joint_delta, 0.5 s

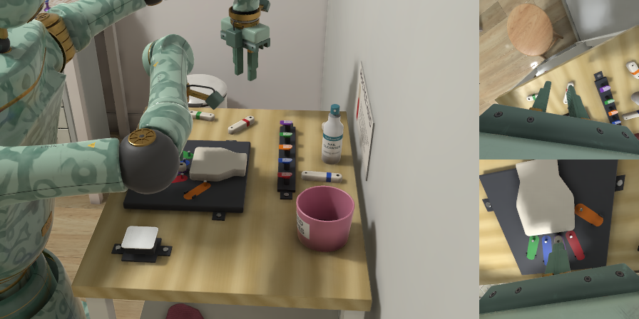R joints 112 0 -85 99 -125 115 56, 430 79 57, 0 1 -100, 8 -100 -1, 0. L joints 121 61 -89 98 141 -126 -48, 549 351 107, 0 1 -100, 76 -65 -1, 32. Torso joints 147. Base. Camera 638 -901 725, -7 82 -57, 100 7 -2

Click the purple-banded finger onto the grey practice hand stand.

R482502487505488486509500 B500500500
